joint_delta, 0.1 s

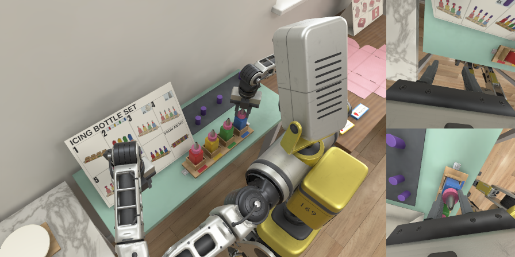R joints 95 49 -89 128 -85 91 -41, 333 -154 118, 0 0 -100, -86 -51 0, 34. L joints 113 86 -93 121 102 -106 34, 320 370 193, 1 0 -100, -5 -100 0, 57. Torso joints 407. Base. Camera -37 497 947, 43 -43 -79, -70 -71 0

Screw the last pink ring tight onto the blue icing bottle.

R510500487500501492790494 L499501499501499502500500 T501 B500500500
